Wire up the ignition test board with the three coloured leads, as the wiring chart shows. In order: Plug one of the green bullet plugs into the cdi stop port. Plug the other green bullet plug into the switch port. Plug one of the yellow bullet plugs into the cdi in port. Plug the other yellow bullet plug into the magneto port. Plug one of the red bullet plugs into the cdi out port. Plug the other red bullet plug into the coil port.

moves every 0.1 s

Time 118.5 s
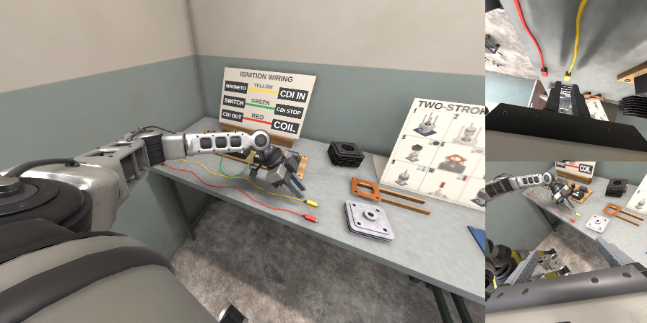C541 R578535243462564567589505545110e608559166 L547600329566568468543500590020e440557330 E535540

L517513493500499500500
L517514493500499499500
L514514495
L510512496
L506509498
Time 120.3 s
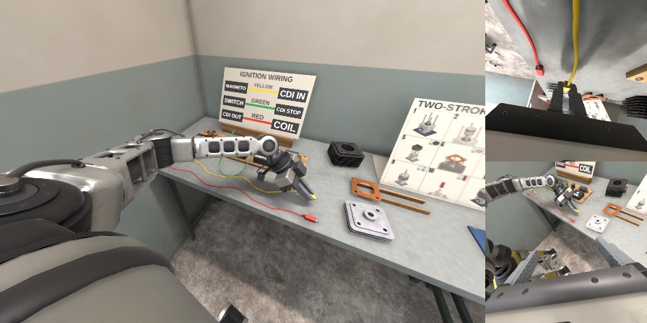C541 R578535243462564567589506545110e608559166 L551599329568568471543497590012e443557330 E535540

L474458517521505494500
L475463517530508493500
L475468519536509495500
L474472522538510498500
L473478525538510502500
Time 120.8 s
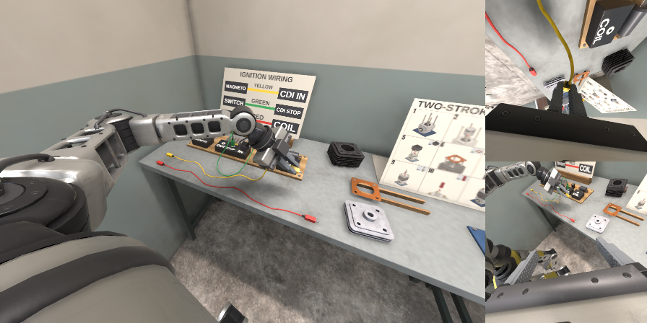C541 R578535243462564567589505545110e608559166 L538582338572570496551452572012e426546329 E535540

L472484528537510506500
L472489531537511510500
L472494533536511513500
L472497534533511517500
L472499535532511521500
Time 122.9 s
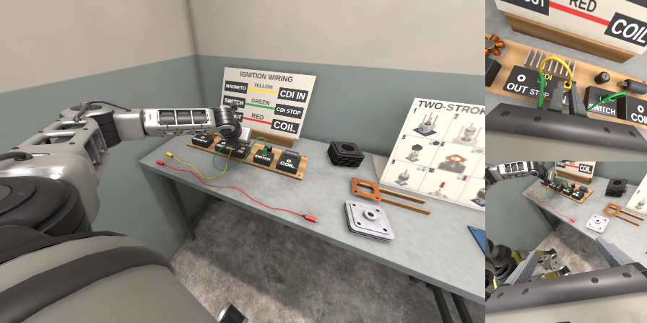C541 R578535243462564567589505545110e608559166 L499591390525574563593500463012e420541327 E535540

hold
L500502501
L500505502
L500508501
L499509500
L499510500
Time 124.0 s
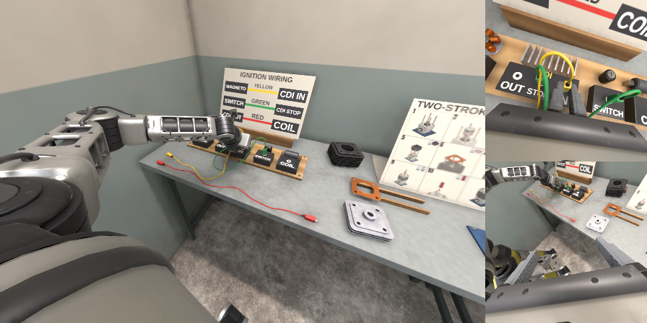C541 R578535243462564567589505545110e608559167 L499597391526572564593500463012e421543327 E535540

L500505500498501501500e501497501
L500499500e501497501
L500497500e499497500
hold
hold
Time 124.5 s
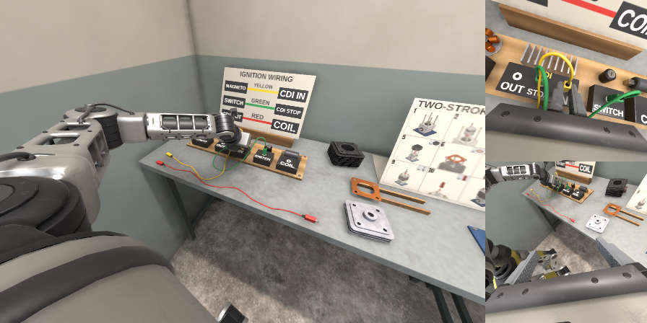C541 R578535243462564567589506545110e608559166 L499597390526574562592500462012e421542327 E535540

hold
L500500500500500500500
hold
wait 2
L500500500500500500518
hold
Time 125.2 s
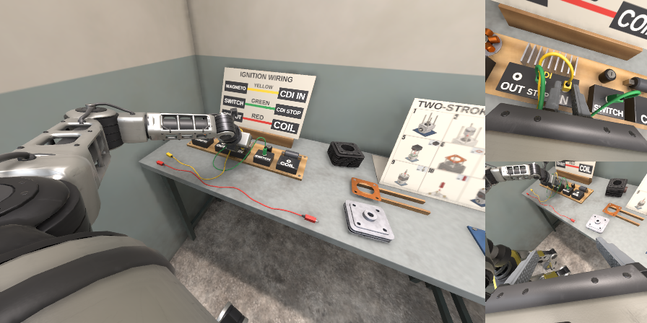C541 R578535243462564567589505545110e608559166 L499597390526574562592500462030e421542327 E535540

hold
hold
L499500499
L496495491501500500500
L491487481
L485477473501500501500
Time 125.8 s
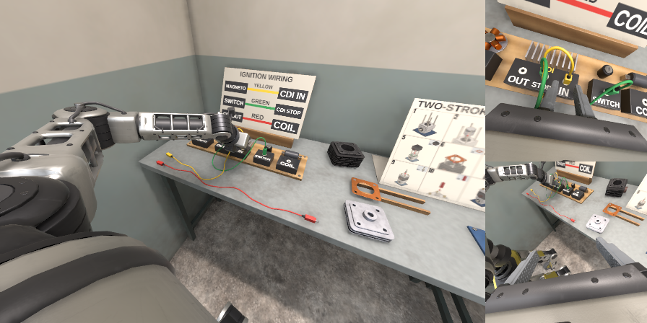C541 R578535243462564567589506545110e608559166 L497593385526573563592500462030e417541325 E535540

L482469469501501503500
L479466472504505511500
L478464480507510521500
L475470490508513529500
L470478497507515533500
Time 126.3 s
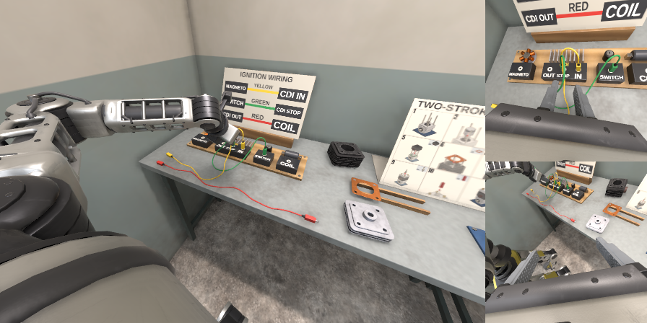C541 R578535243462564567589506545110e608559166 L485576374511573568580534450030e408535320 E535540

L465487502505515535500
L463493505503515536500
L464498507500515537500
L464502509497515536500
L464503509494514536500
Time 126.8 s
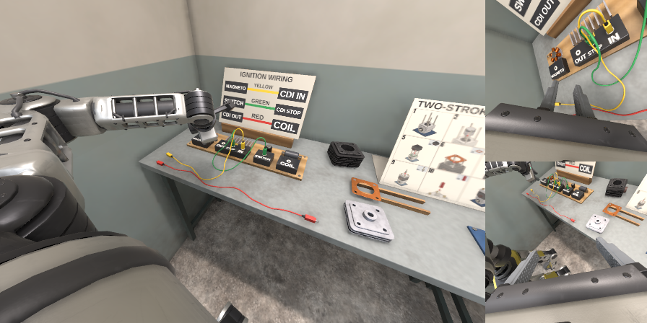C541 R578535243462564567589505545110e608559166 L467574377486571569532570436030e406533317 E535540

L463503509491514535500
L465505508488514534500
L465508508486513534500
L466512507483513533500
L468516506480513531500e504499504
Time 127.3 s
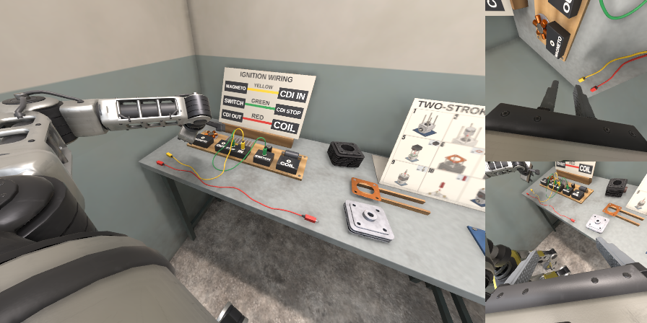C541 R578535243462564567589505545110e608559166 L446578382456568559466548419030e406534318 E535540

L470520505478513529500e506499506
L471524504477512527500
L471529503480510521500
L473532502485507514500
L477528502492503507500
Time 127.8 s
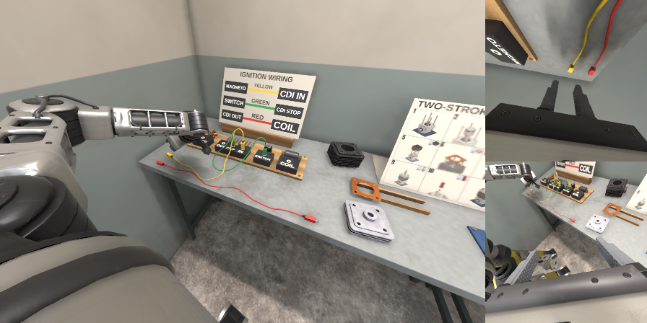C541 R578535243462564567589505545110e608559166 L431593383439566544442501419030e408535319 E535540

L482522501
L487516500500500500500
L492510500
L497505501
hold
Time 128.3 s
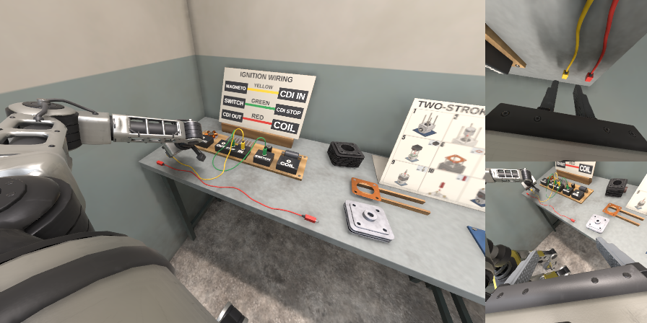C541 R578535243462564567589505545110e608559166 L426599384439566544442500419030e407536318 E535540

L500500500
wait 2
L495504505500501500490
L489508510
L485512512
L486514511500501500500
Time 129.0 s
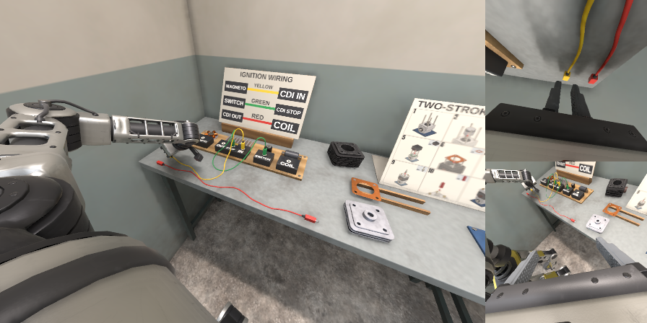C541 R578535243462564567589505545110e608559166 L422602387439566544441500419020e407537318 E535540

L489514509
L492513507
L495510505
L496507503
hold
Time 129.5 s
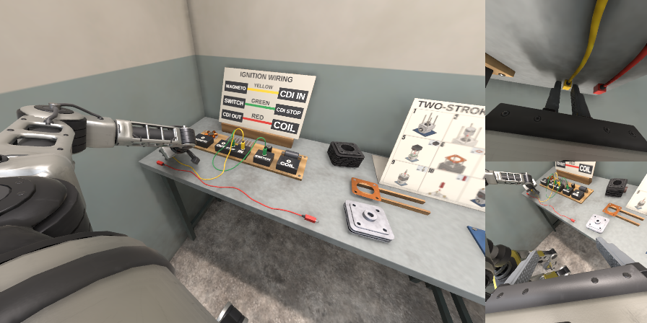C541 R578535243462564567589505545110e608559166 L418608391439566545440500420020e408539319 E535540

hold
hold
L500500500500500500480
hold
hold
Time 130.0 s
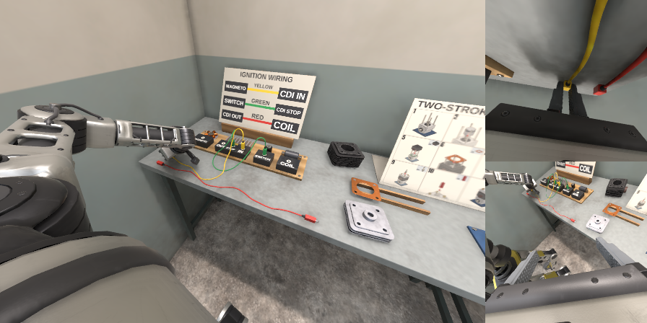C541 R578535243462564567589505545110e608559166 L418609391439566545440500420012e408539319 E535540

hold
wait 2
L502486500
L505472500501499498500
L507464500508495492500
L508464500516491485500
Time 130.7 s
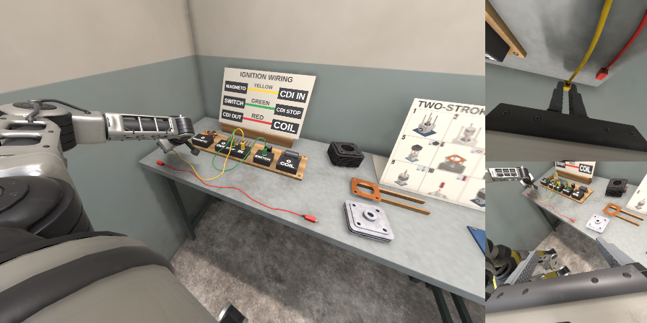C541 R578535243462564567589506545110e608559166 L420597391443567548445511418012e405536317 E535540

L508467500522487478500
L508471501524485473500
L509474502522484470500
L511475503520483469500
L515477506518483468500
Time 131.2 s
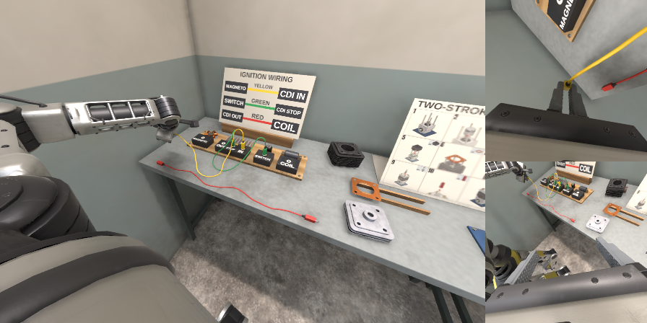C541 R578535243462564567589505545110e608559166 L425582392463570561490563423012e396532308 E535540

L518481508516483467500
L520484510513482466500
L521488512511482465500
L523492514508482464500
L524495515506481464500
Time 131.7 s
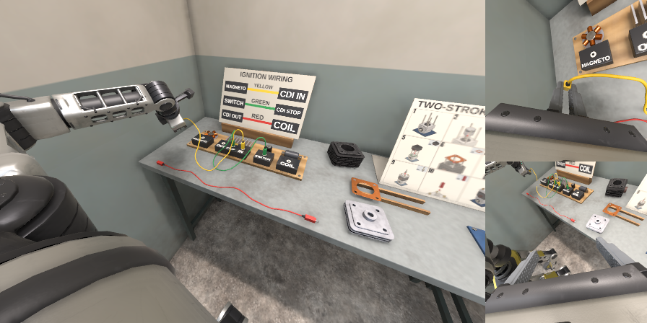C541 R578535243462564567589505545110e608559166 L435575397484572567550565442012e395531307 E535540

L524498515503481464500
L524501515501481464500
L523506516498480465500
L523512517496481467500
L520523517496485475500
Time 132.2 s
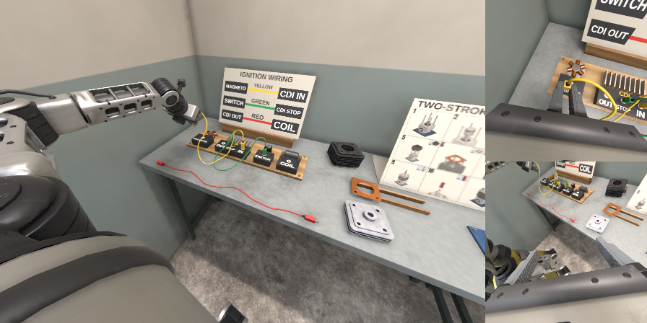C541 R578535243462564567589505545110e608559166 L449578407510575565596510473012e400533312 E535540

Re500500499 L515530516497491484500e514502515
L509530512498496492500
L504523508
L501518503
L500509502
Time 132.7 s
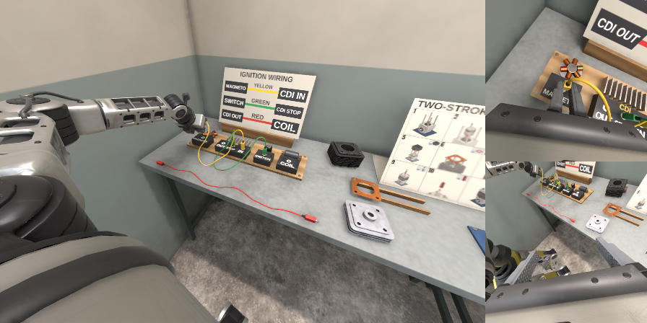C541 R578535243462564567589505545110e608559166 L453591412514575564598499479012e406534317 E535540

L500504501
hold
hold
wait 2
L500502500
L499505501501500500500
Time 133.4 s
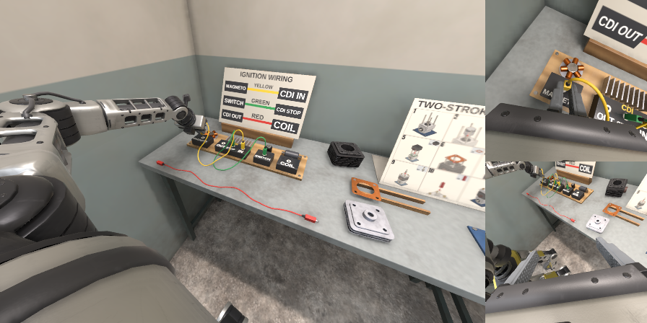C541 R578535243462564567589505545110e608559166 L453592412514575564598500479012e406534318 E535540

L499508501
L499509500
L500510500
L500511500
L500515500
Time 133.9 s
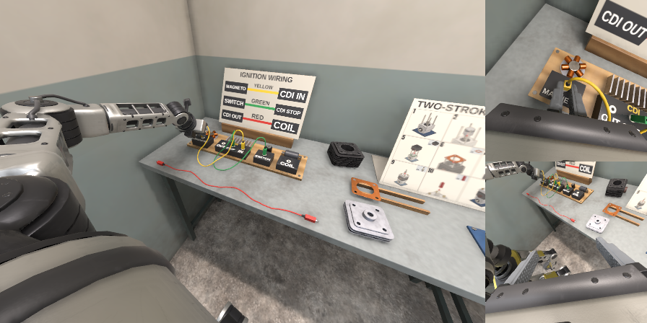C541 R578535243462564567589505545110e608559166 L452596412514574565598500479012e406535319 E535540

L500518500
L500517500
L500512500
L500506500
L500499500
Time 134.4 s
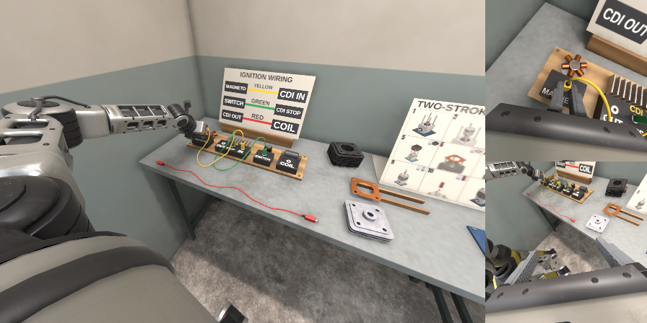C541 R578535243462564567589505545110e608559166 L452597412514574566598500479012e407536318 E535540

L500498500
hold
hold
hold
L500498500500500500518
hold
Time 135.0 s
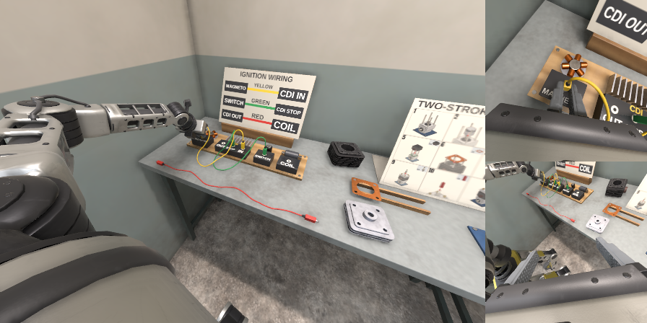C541 R578535243462564567589505545110e608559166 L452597412514575565598500479027e407536318 E535540

hold
hold
L499499498
L497494489
L495488479500500501500
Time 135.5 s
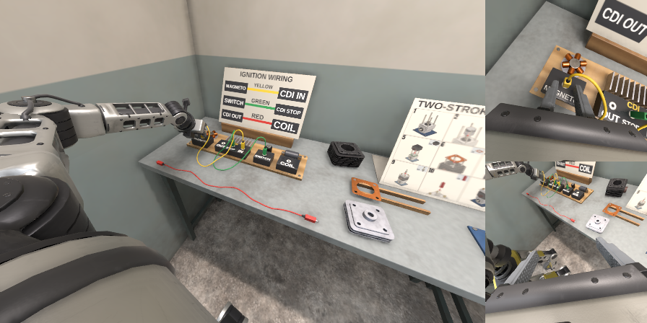C541 R578535243462564567589506545110e608559166 L451595409514575565598500479030e405535317 E535540

L492481471501502505500
L491475469502505510500
L491473474503510520500
L492475480503514529500
L492477485502516534500
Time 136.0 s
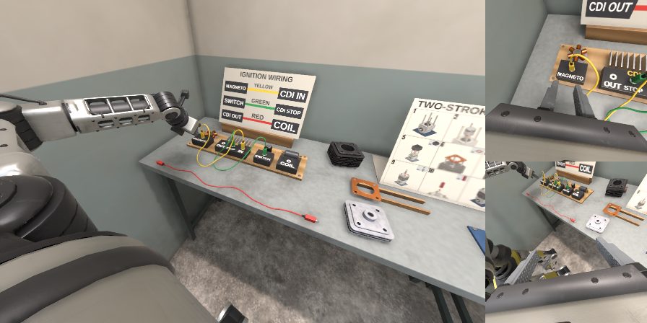C541 R578535243462564567589506545110e608559166 L447582395499574567587534464030e397532308 E535540

L490477486499517535500
L488481485496516536500
L485485484493516536500
L482492483490516535500
L480497483488515534500
